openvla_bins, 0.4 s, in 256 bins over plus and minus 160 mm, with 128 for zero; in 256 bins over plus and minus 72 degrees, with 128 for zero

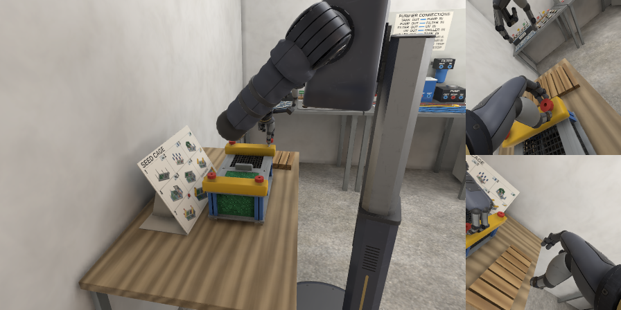R 249 -249 1409, -25 87 43, -95 -30 5, 75, tips 14 2 125, 24 91 126, 7 92 125, -9 40 66, -21 39 59. L 164 -71 1273, 6 87 49, -20 49 -85, 24, tips 14 -26 124, 23 -66 125, 6 -64 125, -10 -43 56, -22 -42 51. Base. Camera 647, -3 -92 -40

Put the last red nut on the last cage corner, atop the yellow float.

128 128 128 128 128 128 199 128 128 128 128 128 128 128 128 128 128 128 128 128 128 128 126 130 131 128 128 128 23 129 128 129 128 128 128 128 128 129 128 128 128 128 128 128 128 128 128
